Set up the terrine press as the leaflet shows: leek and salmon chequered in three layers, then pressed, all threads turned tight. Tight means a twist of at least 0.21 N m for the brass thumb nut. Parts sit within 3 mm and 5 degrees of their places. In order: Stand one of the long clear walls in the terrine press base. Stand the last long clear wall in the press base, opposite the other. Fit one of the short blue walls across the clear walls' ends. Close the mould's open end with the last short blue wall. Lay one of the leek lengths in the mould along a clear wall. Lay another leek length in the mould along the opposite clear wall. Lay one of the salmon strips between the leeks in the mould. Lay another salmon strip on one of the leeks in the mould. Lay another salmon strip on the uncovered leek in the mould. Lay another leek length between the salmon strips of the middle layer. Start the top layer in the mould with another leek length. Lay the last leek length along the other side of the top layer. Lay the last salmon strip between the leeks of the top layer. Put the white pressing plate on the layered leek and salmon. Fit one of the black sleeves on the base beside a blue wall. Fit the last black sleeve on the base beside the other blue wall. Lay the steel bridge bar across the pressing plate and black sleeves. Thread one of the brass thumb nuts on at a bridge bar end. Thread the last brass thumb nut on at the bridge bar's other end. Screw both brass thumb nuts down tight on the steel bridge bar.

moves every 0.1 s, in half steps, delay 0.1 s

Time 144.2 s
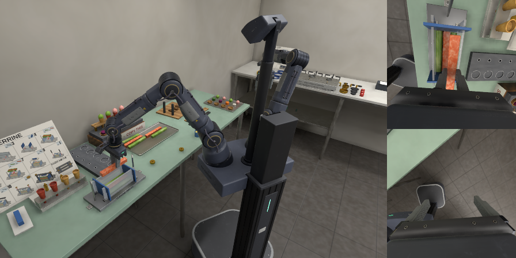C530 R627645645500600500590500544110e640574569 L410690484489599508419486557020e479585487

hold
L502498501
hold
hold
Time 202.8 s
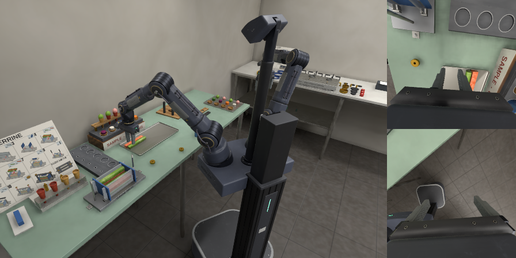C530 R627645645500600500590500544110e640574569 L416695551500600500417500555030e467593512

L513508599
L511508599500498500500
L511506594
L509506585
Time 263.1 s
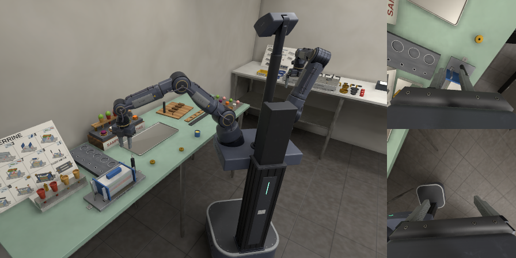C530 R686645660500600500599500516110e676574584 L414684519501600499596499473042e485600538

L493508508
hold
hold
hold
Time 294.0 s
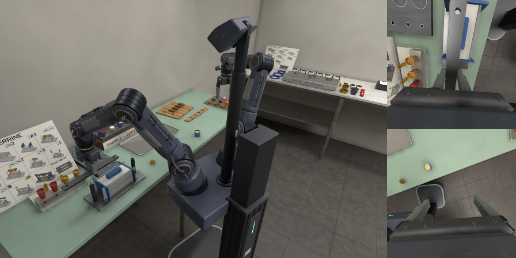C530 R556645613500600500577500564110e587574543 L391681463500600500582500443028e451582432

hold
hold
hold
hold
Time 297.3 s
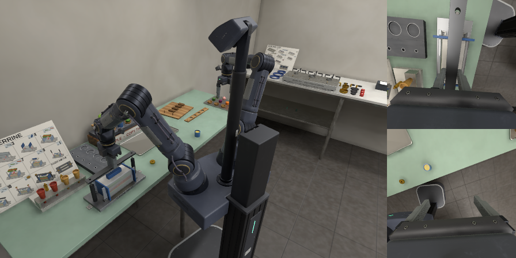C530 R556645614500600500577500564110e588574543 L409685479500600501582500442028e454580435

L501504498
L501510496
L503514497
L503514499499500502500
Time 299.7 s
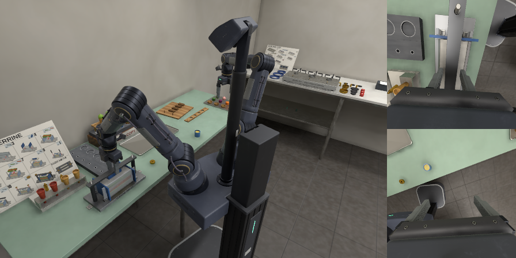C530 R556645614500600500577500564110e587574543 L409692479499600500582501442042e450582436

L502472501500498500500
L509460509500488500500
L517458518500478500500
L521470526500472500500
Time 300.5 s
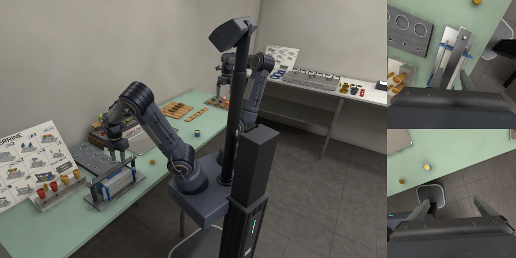C530 R556645614500600500577500564110e587574543 L415682487499600500597501474049e456578438

L526492530501466498500
L525492532500464500500
L523494531500464500500
L524494529500466500500
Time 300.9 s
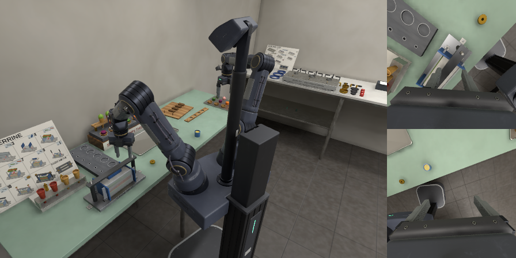C530 R556645614500600500577500564110e587574543 L421681495499600500600501501050e455578440

L526494530500464500500
L526496530500464500500
L524498529500466500500
L524500529501466498500
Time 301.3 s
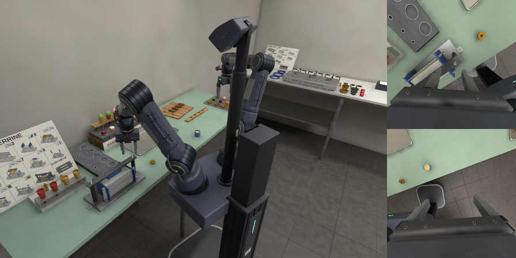C530 R556645614500600500577500564110e588574543 L426680501499600499596501527050e453579442

L524500529503464499500
L524498529502464501500e485506512
L526498530500466500500e485508514
L524500529500466500500
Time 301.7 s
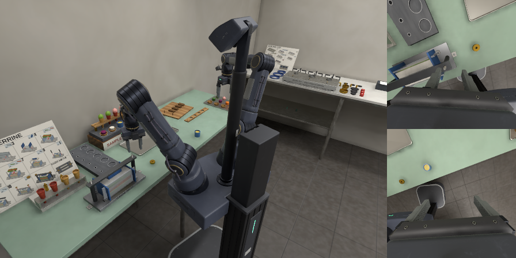C530 R556645614500600500577500564110e588574543 L431680508500600500585501552050e451580445

L525502532500464500500
L524508529500464500500
L524516529500464500500
L524526529500464500500
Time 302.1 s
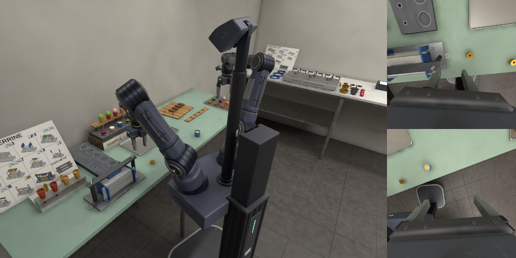C530 R556645614500600500577500564110e588574543 L436682515500600499568501573050e448581451

L525536532500466500500
L526542530503466499500
L526544530502464501500
L524542529500464500500
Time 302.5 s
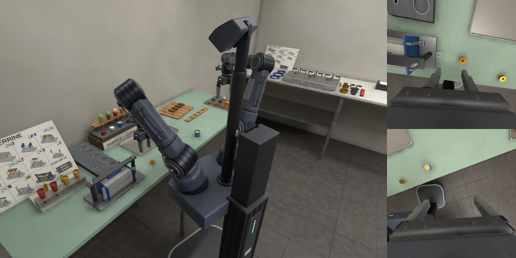C530 R556645614500600500577500564110e588574543 L442692522500600499546501589050e444584461

L524542529500466500500
L523542527502468501500
L522538524502470501500
L516526516500478500500
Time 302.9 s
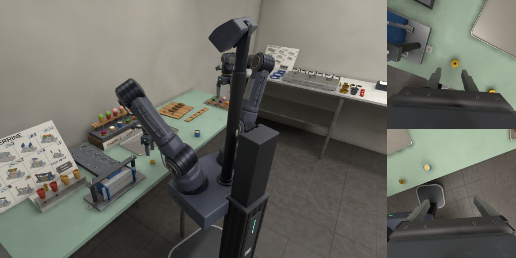C530 R556645614500600500577500564110e588574543 L447701529500600499522501597050e442588473

L508514509500488500500
L505506504502494501500
hold
hold
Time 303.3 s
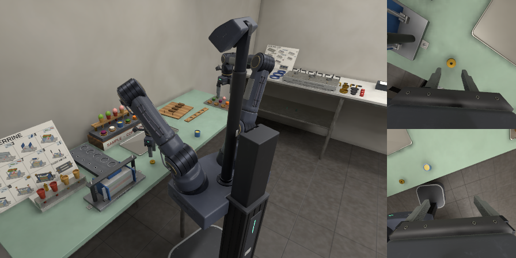C530 R556645614500600500577500564110e588574543 L448703530500600500516500599050e442589476

hold
L501500498
hold
hold
L499500497
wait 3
L501512498
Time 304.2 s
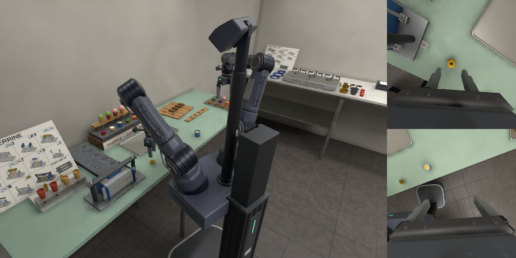C530 R556645614500600500577500564110e588574543 L448703530500600500516500599050e442589476

L499528497501498498500
L497544497e479526525
L497554497e479530531
L499552497e485528531
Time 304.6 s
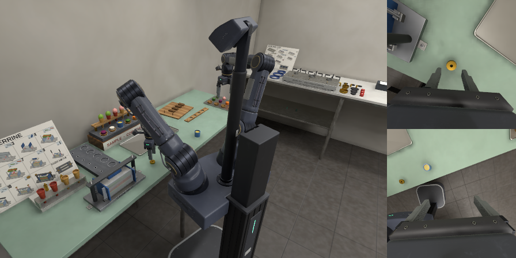C530 R556645614500600500577500564110e588574543 L447711530501600500516500599050e438594481

L501538498e492522525
L501526496
L501516498
L501508498
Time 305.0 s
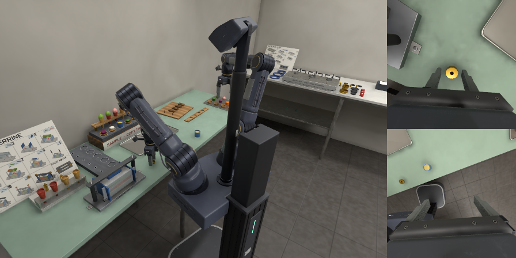C530 R556645614500600500577500564110e588574543 L447719530501600500516500599050e437597485

hold
hold
L501498498500500500460
L501498498500500500460
L501500498500500500460
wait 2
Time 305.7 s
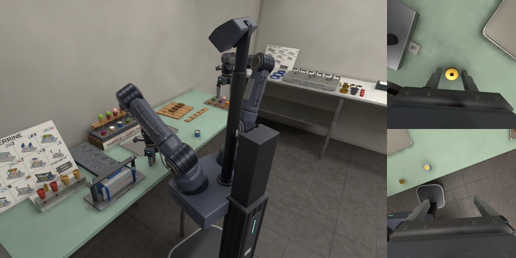C530 R556645614500600500577500564110e588574543 L447720530501600500516500599050e437597485

L501498498500500500463
hold
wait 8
L501496498
hold
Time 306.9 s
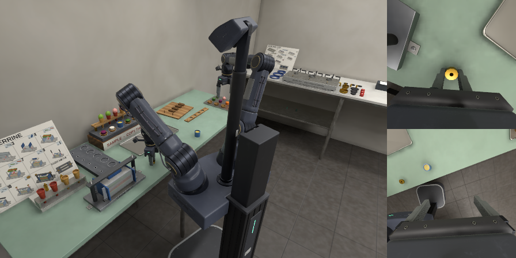C530 R556645614500600500577500564110e588574543 L447720530501600499516500599030e437597485

hold
hold
R501506496500496500500 L501486498
R500516494500490500500 L499466497
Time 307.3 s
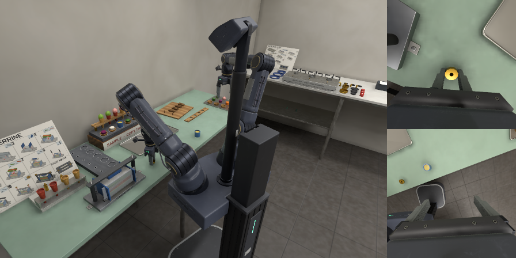C530 R556645614500600500576500565110e588574543 L447719530501600499516500599030e437597485

R502532488500482500500 L497438495500498500500
R503546486500474500500 L497418491500494500500
R503556484500468500500 L489414475500482500500
R503560484502466501500 L480422460500470500500
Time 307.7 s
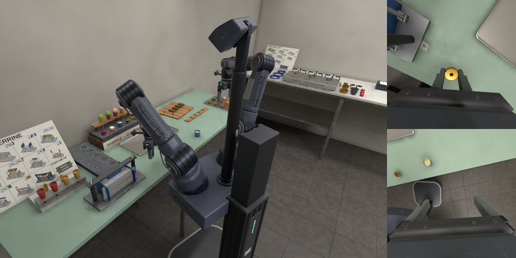C530 R557655612500600499563500578110e588574543 L446703528500600500509500600030e442588473

R503562484502466501500 L475432454500464500500
R503562484500466500500 L474438451500464500500
R503562486500466500500 L474442451498464499500
R503562484500466500460 L474442451498464499500
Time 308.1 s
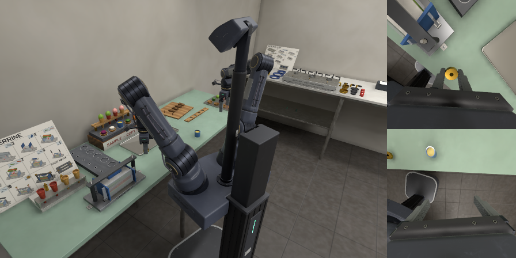C530 R557669609500600500540500592110e586575546 L440689517501600500482500598030e450580458

R501562484500466500460 L474442451500464500500
R501560484502466501460 L474442451500464500500
R503562484502466501500 L474442451500462500500
R503562484500464500460 L475440449500462500500
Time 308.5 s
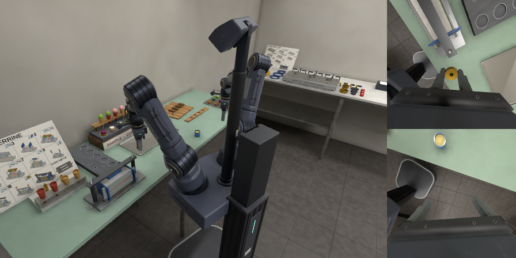C530 R557684605500600500515500599089e584576550 L434676507501600501455500589030e459576445

R503562484500466500461 L474442451497464501500
R503560484500466500500 L474442451497464501500
R503558486500468500500 L474442451500464500500
R503552486502472501500 L474442451500464500500
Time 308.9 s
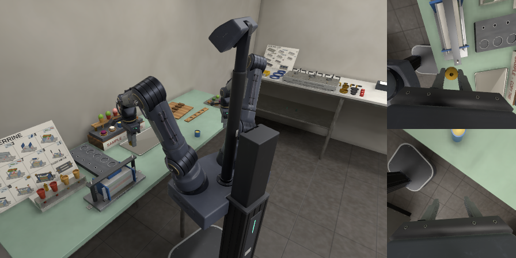C530 R558697603500600500489500599050e581579558 L428663496500600501432500573030e468574436

R504536489502480501500 L474442451500464500500
R502520494500488500500 L476442452500464500500
R501508498500494500500 L477446454498466499500
R501502498 L478450457498468499500
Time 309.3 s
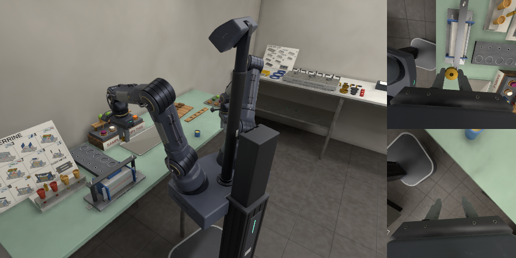C530 R558703601500600500478500597050e580581561 L423651486501600501415500552030e475573431

L484462467500476500500
L491476478500484500500
L497488489
hold
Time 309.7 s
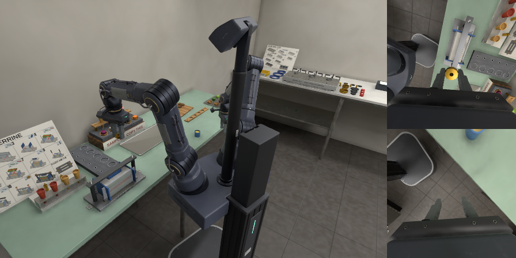C530 R558703601500600500478500597050e580581561 L420645482501600500409501540030e477573430

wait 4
R503498497
hold
hold
hold
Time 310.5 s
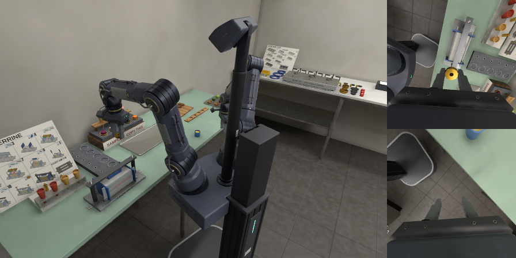C530 R558703601500600500478500597050e580581561 L420645482501600500409501541030e477573430

B500504503
B500513510
B501527519
B501540527
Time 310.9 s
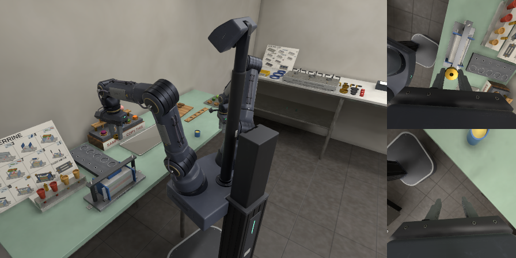C530 R550703598500600500475500597050e573581558 L416645475500600500407500538030e474573424

B500551535
B499557540
B500559542
B500558541
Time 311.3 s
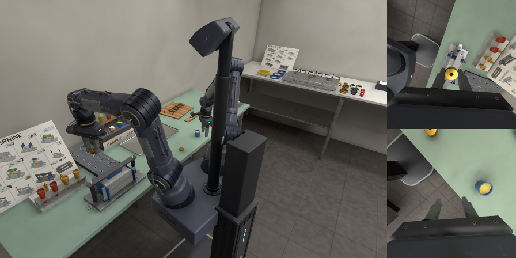C530 R517703582500600500464500593050e545581546 L398645443501600501404501527030e462573401

B500553538
B500545532
B500534524
B500522515
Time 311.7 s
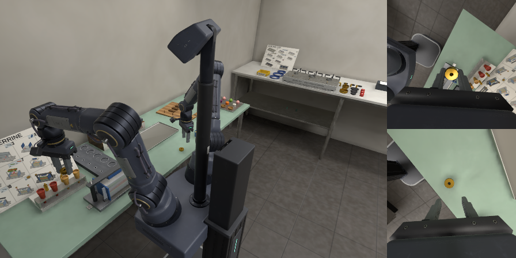C530 R491703565500600500455500589050e523581533 L387645416501600501401501517030e455573381

hold
hold
hold
hold
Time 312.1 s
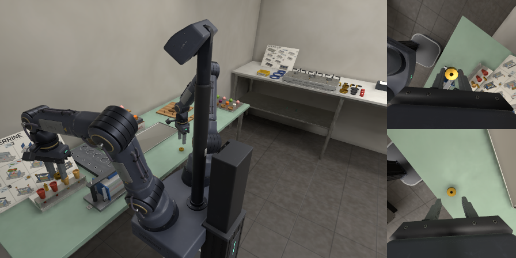C530 R489703565500600500454500589050e521581531 L386645414501600500401500516030e454573378

hold
hold
hold
hold
hold
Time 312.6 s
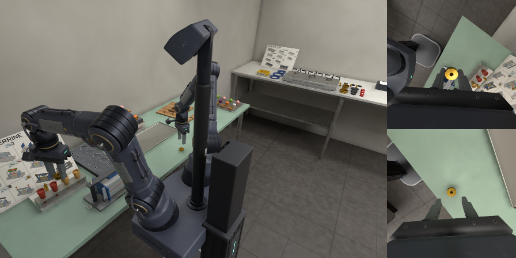C530 R489703564500600500454500589050e521581531 L386645414501600500401501516030e454573378

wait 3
R501500498
R501512498
R501526498
R501544498
R501556498
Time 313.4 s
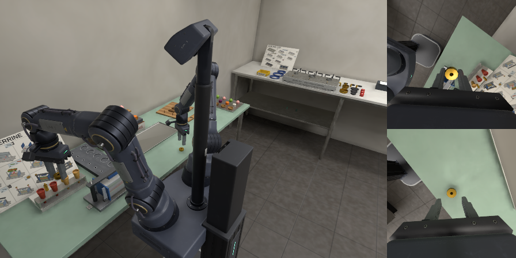C530 R489707564500600500454500589050e518583535 L386645414501600501401501516030e454573378

R501550498
R501540498
R501528498
R503516499
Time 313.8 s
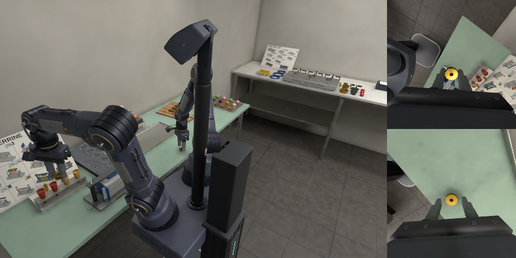C530 R489718564500600500454500589050e512589541 L386645414501600500401501516030e454573378

R502508501
hold
hold
R501498498500500500460
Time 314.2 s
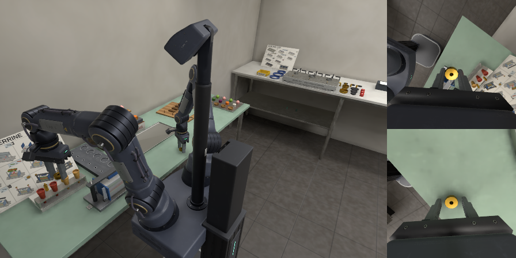C530 R489720564500600500454500589050e512589542 L386645414501600500401501516030e454573378

R501498498500500500460
R501498498500500500460
R503498499500500500460
R503498499500500500467
hold
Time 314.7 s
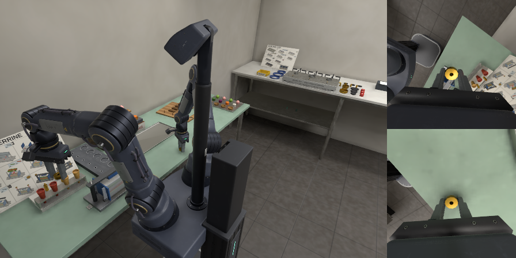C530 R489720564500600500454500589031e512589542 L386645414501600500401501516030e454573378

hold
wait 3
R500486500 L502508507500504500500
R501468498 L504522520500508500500
R499444496500498500500 L503542541500514500500
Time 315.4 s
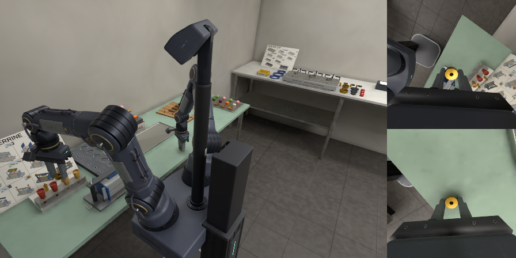C530 R489716564500600500454500589031e513587540 L386647416501600500402501519030e453573379

R493424489500494500500 L504560556500522500500
R477430473500482500500 L505568567502526501500
R462448456500472500500 L504572571501526503500
R452464448500466500500 L505576573501526503500
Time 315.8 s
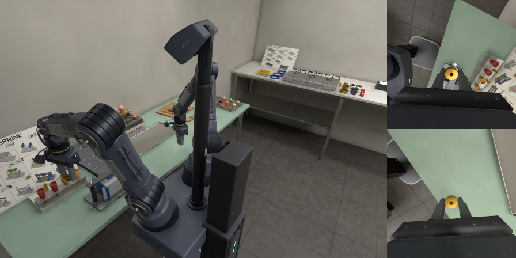C530 R484702559500600500443500582031e520580530 L387662430500600500407501536030e441574383

R453472446500466500500 L505574573502526501500
R453474446499464502500 L506572571500526500500
R451474446499464502500 L504564563500524500500
R453476446500464500500 L504546546502518501500
